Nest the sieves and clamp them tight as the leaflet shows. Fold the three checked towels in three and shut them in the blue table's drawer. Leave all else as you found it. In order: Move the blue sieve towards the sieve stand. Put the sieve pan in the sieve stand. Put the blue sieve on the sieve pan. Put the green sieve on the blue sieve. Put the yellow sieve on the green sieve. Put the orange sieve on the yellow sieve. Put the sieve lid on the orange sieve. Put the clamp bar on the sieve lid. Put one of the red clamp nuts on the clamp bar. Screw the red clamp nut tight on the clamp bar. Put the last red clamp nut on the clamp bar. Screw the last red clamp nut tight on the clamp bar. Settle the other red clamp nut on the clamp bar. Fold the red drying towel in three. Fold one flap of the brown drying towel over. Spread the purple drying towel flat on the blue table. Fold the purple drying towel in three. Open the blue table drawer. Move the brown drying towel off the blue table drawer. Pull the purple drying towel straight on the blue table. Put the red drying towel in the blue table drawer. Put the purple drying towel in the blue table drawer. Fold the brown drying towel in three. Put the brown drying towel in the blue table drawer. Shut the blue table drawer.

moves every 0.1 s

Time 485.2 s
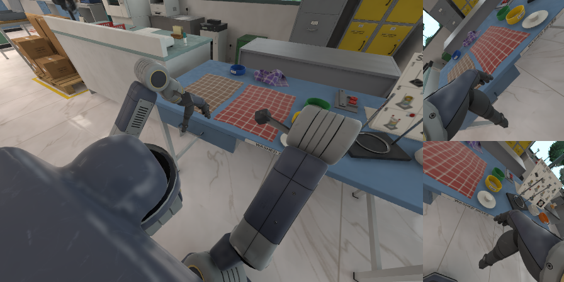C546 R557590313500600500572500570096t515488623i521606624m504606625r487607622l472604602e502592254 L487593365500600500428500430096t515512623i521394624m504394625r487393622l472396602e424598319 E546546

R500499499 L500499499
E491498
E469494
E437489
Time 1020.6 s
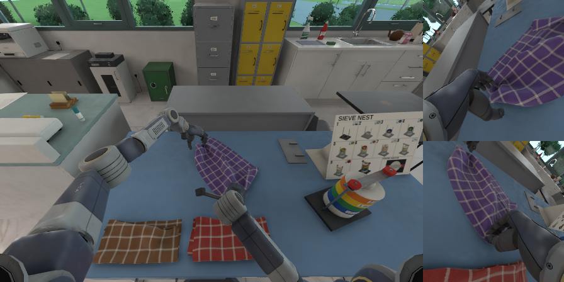C544 R520655322500600500537500593000t516545622i522559626m504558626r487551622l472552609e560637246 L483647394500600500413500451061t515491624i521415625m504415625r487415622l472413609e432585312 E500544

L501509499501502500500
L500510499500501500500
L500510499
L501510498
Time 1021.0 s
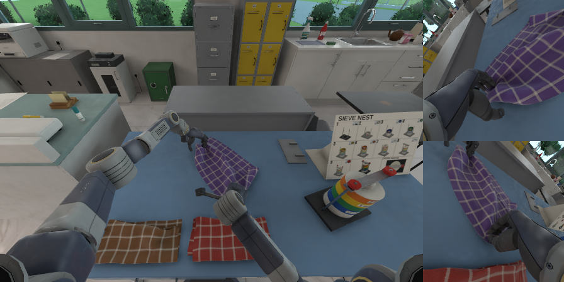C544 R520655322500600500537500593000t516545622i522559626m504558626r487551622l472552609e560637246 L483652394500600500412500453061t515491624i521415625m504415625r487415622l472413609e436586312 E500544

L500508498
L500507498
L501504499
L500502499
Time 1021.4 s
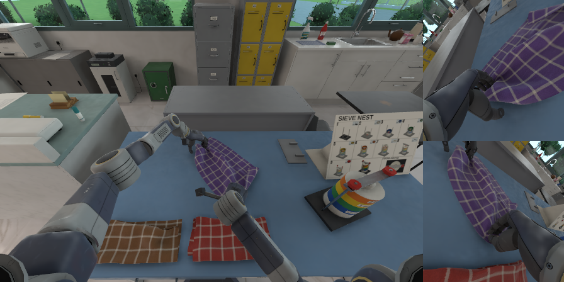C544 R520655322500600500537500593000t516545622i522559626m504558626r487551622l472552609e560637246 L483655394500600500412500453061t515491624i521415625m504415625r487415622l472413609e438588312 E500544

L500500499
hold
hold
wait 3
L500499498t500496500i500505500m500504500r500504500l500505500
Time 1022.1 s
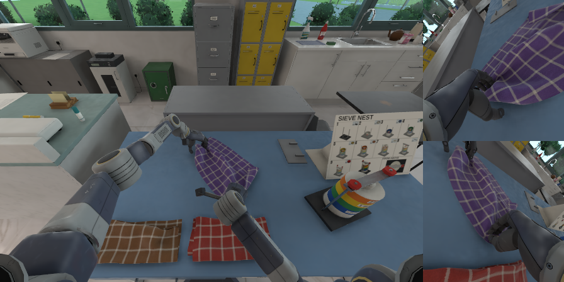C544 R520655322500600500537500593000t516545622i522559626m504558626r487551622l472552609e560637246 L483655394500600500412500453061t515491624i521415625m504415625r487415622l472413609e438588312 E500544

Lt500495500m500505500r500505500
Lt500495500i500505500m500505500r500505500l500505500
Lt500496500i500505500m500505500r500505500l500505500
Lt500496500i500505500m500505500r500505500l500505500
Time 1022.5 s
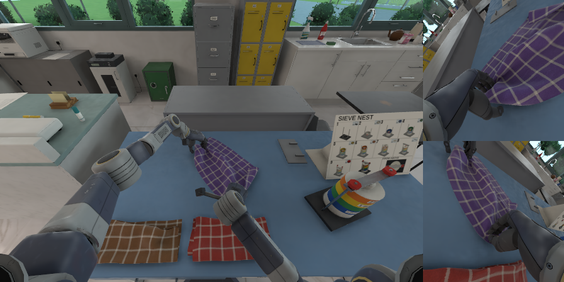C544 R520655322500600500537500593000t516545622i522559626m504558626r487551622l472552609e560637246 L483655394500600500412500453048t515485624i521422625m504422625r487422622l472421609e438588312 E500544

Lt500496500i500505500m500505500r500505500l500505500
Lt500496500i500505500m500505500r500505500l500505500
Lt500496500i500504500m500505500r500505500l500505500
Lt500496500i500504500m500505500r500505500l500505500
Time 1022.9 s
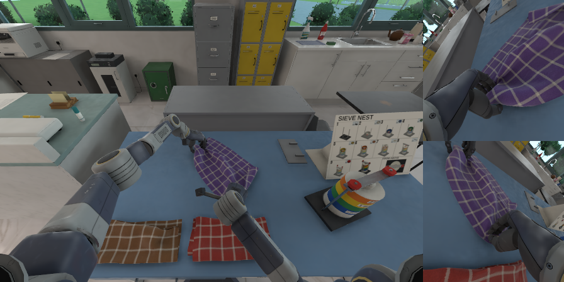C544 R520655322500600500537500593000t516545622i522559626m504558626r487551622l472552609e560637246 L483655394500600500412500453039t515481624i521428625m504427625r487427622l472426609e438588312 E500544

Lt500496500i500504500m500505500r500505500l500505500
Lt500495500i500504500m500505500r500505500l500505500
Lt500495500i500504500m500505500r500505500l500505500
Lt500495500i500504500m500505500r500505500l500505500
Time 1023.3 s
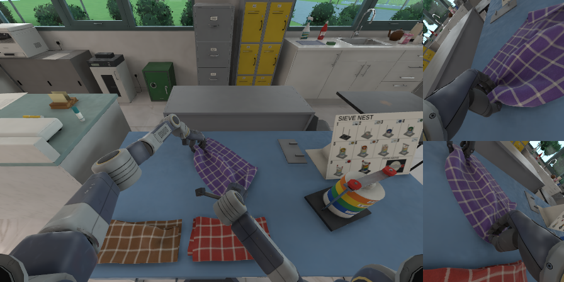C544 R520655322500600500537500593000t516545622i522559626m504558626r487551622l472552609e560637246 L483655394500600500412500453026t515475625i521433625m504434625r487434622l472434609e438588312 E500544

Lt500495500i500504500m500505500r500505500l501505500
Lt500495500i500504500m500505500r500505500l501505500
Lt500495500i500504500m500505500r500506500l500505500
Lt500495500i500505500m500505500r500506500l500505500
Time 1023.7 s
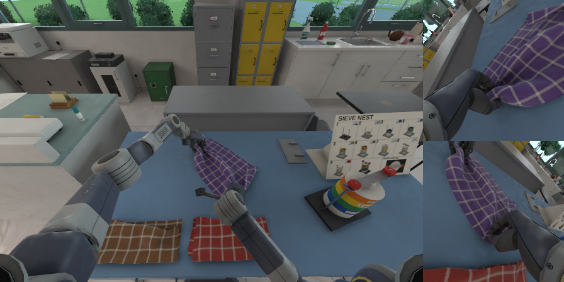C544 R520655322500600500537500593000t516545622i522559626m504558626r487551622l472552609e560637246 L483655394500600500412500453016t515470625i521438625m504439625r487440622l473439609e438588312 E500544

Lt500495500i500505500m500505500r500506500l500505500
Lt500494500i500505500m500505500r500506500l500505500
Lt500494500i500505500m500505500r500506500l500505500
Lt500494500i500505500m500506500r500506500l500505500
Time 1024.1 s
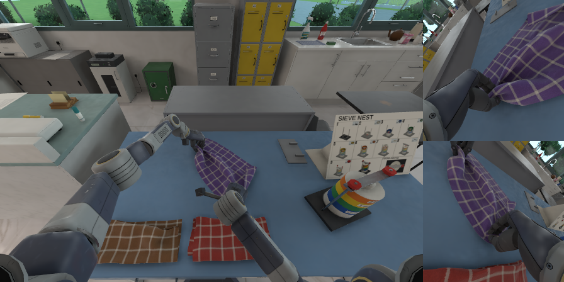C544 R520655322500600500537500593000t516545622i522559626m504558626r487551622l472552609e560637246 L483655394500600500412500453003t516463625i521445626m504446626r487449622l472447609e438588312 E500544

Lt499494500i500506500m500506500r500505500l500505500
Lt499493499i500506499m500506499
Lt500491499i500507498m500505499
Lt500488496i499507498m501504498
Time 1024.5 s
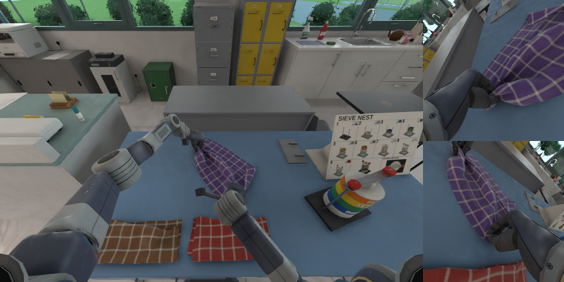C544 R520655322500600500537500593000t516545622i522559626m504558626r487551622l472552609e560637246 L483655394500600500412500453000t515462626i522447626m503449627r487453622l472451609e438588312 E500544

Lt502472488i498515494m501508495
Lt505460479i497523490m501513493
Lt505457476i498524488m501513493
hold
